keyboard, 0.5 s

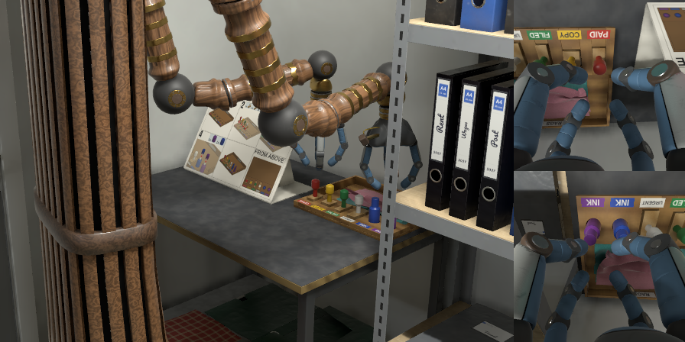R 363 701 1910, 7 100 -2, 5 2 100, 50, tips 0 -34 179, 35 0 179, 0 35 179, -35 0 179. L 186 702 2092, 1 100 7, -100 1 4, 50, tips 0 35 179, 35 0 179, 0 -35 179, -35 0 179. Base. Camera 841, 0 33 94, 100 -1 0

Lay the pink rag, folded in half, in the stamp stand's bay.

R> a64 r27 s43 i3 j1 L> a57 r27 s39 k1 l2 x1 thumb 0 -1 0
